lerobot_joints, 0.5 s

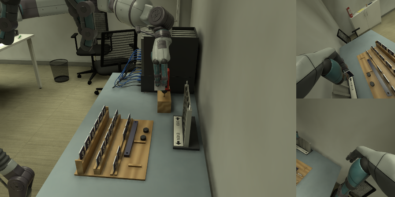R joints 16 124 23 119 102 -57 45, 605 -339 1340, 0 0 -100, 100 0 0, 119, tips 21 -14 152, 30 130 154, 6 130 155. L joints 116 45 -101 85 123 -56 -53, 780 152 1048, 2 -1 -100, -14 99 -2, 0, tips 21 -48 153, 29 -68 155, 6 -69 154. Torso joints 490. Base. Camera 808 -720 1433, -7 88 -47, 100 8 0
{"right_j1.pos": 15.9, "right_j2.pos": 124.2, "right_j3.pos": 23.0, "right_j4.pos": 119.1, "right_j5.pos": 101.7, "right_j6.pos": -57.4, "right_j7.pos": 44.8, "right_grip.pos": 100, "right_thumb_x.pos": 21.3, "right_thumb_y.pos": -13.6, "right_thumb_z.pos": 151.9, "right_index_x.pos": 29.9, "right_index_y.pos": 129.6, "right_index_z.pos": 153.6, "right_middle_x.pos": 5.8, "right_middle_y.pos": 130.3, "right_middle_z.pos": 154.5, "left_j1.pos": 116.4, "left_j2.pos": 45.0, "left_j3.pos": -100.7, "left_j4.pos": 85.2, "left_j5.pos": 122.9, "left_j6.pos": -55.9, "left_j7.pos": -53.3, "left_grip.pos": 0, "left_thumb_x.pos": 20.9, "left_thumb_y.pos": -47.9, "left_thumb_z.pos": 153.1, "left_index_x.pos": 29.3, "left_index_y.pos": -67.5, "left_index_z.pos": 154.8, "left_middle_x.pos": 5.6, "left_middle_y.pos": -69.4, "left_middle_z.pos": 154.1, "t1.pos": 490.0, "forward.pos": 0.0, "left.pos": 0.0, "turn_left.pos": 0.0}

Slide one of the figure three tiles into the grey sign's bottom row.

{"right_j1.pos": 16.1, "right_j2.pos": 124.2, "right_j3.pos": 23.0, "right_j4.pos": 119.0, "right_j5.pos": 101.9, "right_j6.pos": -57.5, "right_j7.pos": 44.7, "right_grip.pos": 100, "right_thumb_x.pos": 21.2, "right_thumb_y.pos": -13.5, "right_thumb_z.pos": 151.9, "right_index_x.pos": 30.0, "right_index_y.pos": 129.5, "right_index_z.pos": 153.6, "right_middle_x.pos": 5.7, "right_middle_y.pos": 130.2, "right_middle_z.pos": 154.5, "left_j1.pos": 121.0, "left_j2.pos": 47.1, "left_j3.pos": -107.2, "left_j4.pos": 87.9, "left_j5.pos": 114.0, "left_j6.pos": -44.0, "left_j7.pos": -30.5, "left_grip.pos": 0, "left_thumb_x.pos": 23.2, "left_thumb_y.pos": -62.3, "left_thumb_z.pos": 148.5, "left_index_x.pos": 29.0, "left_index_y.pos": -56.6, "left_index_z.pos": 150.8, "left_middle_x.pos": 6.0, "left_middle_y.pos": -66.1, "left_middle_z.pos": 152.6, "t1.pos": 488.7, "forward.pos": 0.2, "left.pos": 0.0, "turn_left.pos": 0.0}
